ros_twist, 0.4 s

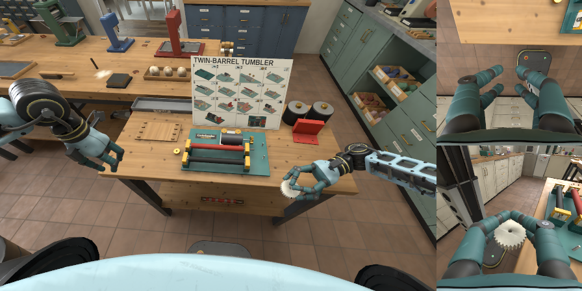R 333 -224 92, -40 87 -30, 90 43 6, 0, tips 19 -5 131, 19 8 130, -19 36 131, -19 -34 131. L 329 340 176, 0 0 -100, 1 -100 0, 18, tips 18 17 131, 19 -17 131, -19 -17 131, -19 18 131. Base. Camera 126 5 582, 58 4 -81, 8 -100 0

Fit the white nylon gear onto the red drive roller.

right_twist: {linear: {x: 0.035, y: 0.025, z: 0.046}, angular: {x: -0.03, y: -1.14, z: 0.34}}
right_gripper: {position: 0.000}
right_thumb: {thumb_x: 0.000, thumb_y: 0.000, thumb_z: 0.000}
right_index: {index_x: 0.000, index_y: 0.000, index_z: 0.000}
right_middle: {middle_x: 0.000, middle_y: 0.000, middle_z: 0.000}
right_ring: {ring_x: 0.000, ring_y: 0.000, ring_z: 0.000}
left_twist: {linear: {x: 0.000, y: 0.000, z: 0.000}, angular: {x: 0.00, y: 0.00, z: 0.00}}
left_gripper: {position: 0.018}
left_thumb: {thumb_x: 0.000, thumb_y: 0.000, thumb_z: 0.000}
left_index: {index_x: 0.000, index_y: 0.000, index_z: 0.000}
left_middle: {middle_x: 0.000, middle_y: 0.000, middle_z: 0.000}
left_ring: {ring_x: 0.000, ring_y: 0.000, ring_z: 0.000}
cmd_vel: {linear: {x: 0.000, y: 0.000}, angular: {z: 0.000}}
